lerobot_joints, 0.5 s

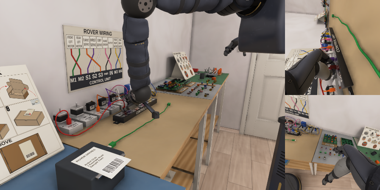R joints 86 82 -90 117 99 -46 14, 465 -276 290, -13 32 -94, 92 39 0, 96, tips 15 -12 123, 21 106 124, 4 106 125, -13 107 122, -28 104 102. L joints -7 85 -63 101 96 43 -74, 365 489 39, 62 43 -66, -66 74 -14, 1, tips 10 -36 123, 16 -60 126, 7 -45 63, -10 -43 56, -21 -42 51. Torso joints 813. Base. Camera -440 760 335, 88 -39 -25, -40 -92 2
{"right_j1.pos": 85.9, "right_j2.pos": 82.0, "right_j3.pos": -90.4, "right_j4.pos": 116.7, "right_j5.pos": 98.9, "right_j6.pos": -46.1, "right_j7.pos": 13.7, "right_grip.pos": 100, "right_thumb_x.pos": 15.0, "right_thumb_y.pos": -12.1, "right_thumb_z.pos": 123.1, "right_index_x.pos": 21.1, "right_index_y.pos": 105.7, "right_index_z.pos": 124.2, "right_middle_x.pos": 4.0, "right_middle_y.pos": 106.3, "right_middle_z.pos": 125.3, "right_ring_x.pos": -12.5, "right_ring_y.pos": 106.7, "right_ring_z.pos": 121.6, "right_little_x.pos": -28.1, "right_little_y.pos": 104.4, "right_little_z.pos": 102.2, "left_j1.pos": -6.6, "left_j2.pos": 85.2, "left_j3.pos": -62.7, "left_j4.pos": 100.7, "left_j5.pos": 95.6, "left_j6.pos": 42.5, "left_j7.pos": -74.1, "left_grip.pos": 1, "left_thumb_x.pos": 9.6, "left_thumb_y.pos": -36.4, "left_thumb_z.pos": 122.6, "left_index_x.pos": 15.5, "left_index_y.pos": -59.8, "left_index_z.pos": 125.9, "left_middle_x.pos": 7.0, "left_middle_y.pos": -44.5, "left_middle_z.pos": 62.6, "left_ring_x.pos": -10.0, "left_ring_y.pos": -42.9, "left_ring_z.pos": 56.3, "left_little_x.pos": -21.5, "left_little_y.pos": -41.7, "left_little_z.pos": 51.3, "t1.pos": 813.4, "forward.pos": 0.0, "left.pos": 0.0, "turn_left.pos": 0.0}

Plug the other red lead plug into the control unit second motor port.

{"right_j1.pos": 85.9, "right_j2.pos": 82.0, "right_j3.pos": -90.4, "right_j4.pos": 116.7, "right_j5.pos": 99.0, "right_j6.pos": -46.1, "right_j7.pos": 13.7, "right_grip.pos": 100, "right_thumb_x.pos": 14.9, "right_thumb_y.pos": -12.0, "right_thumb_z.pos": 123.1, "right_index_x.pos": 21.1, "right_index_y.pos": 105.6, "right_index_z.pos": 124.2, "right_middle_x.pos": 3.9, "right_middle_y.pos": 106.3, "right_middle_z.pos": 125.3, "right_ring_x.pos": -12.6, "right_ring_y.pos": 106.7, "right_ring_z.pos": 121.6, "right_little_x.pos": -28.2, "right_little_y.pos": 104.3, "right_little_z.pos": 102.2, "left_j1.pos": -5.7, "left_j2.pos": 86.5, "left_j3.pos": -62.2, "left_j4.pos": 102.5, "left_j5.pos": 98.5, "left_j6.pos": 37.4, "left_j7.pos": -80.0, "left_grip.pos": 9, "left_thumb_x.pos": 10.8, "left_thumb_y.pos": -30.3, "left_thumb_z.pos": 122.7, "left_index_x.pos": 15.1, "left_index_y.pos": -66.3, "left_index_z.pos": 125.3, "left_middle_x.pos": 6.9, "left_middle_y.pos": -44.0, "left_middle_z.pos": 64.0, "left_ring_x.pos": -10.0, "left_ring_y.pos": -42.4, "left_ring_z.pos": 57.1, "left_little_x.pos": -21.6, "left_little_y.pos": -41.8, "left_little_z.pos": 51.6, "t1.pos": 813.1, "forward.pos": 0.0, "left.pos": 0.0, "turn_left.pos": 0.0}
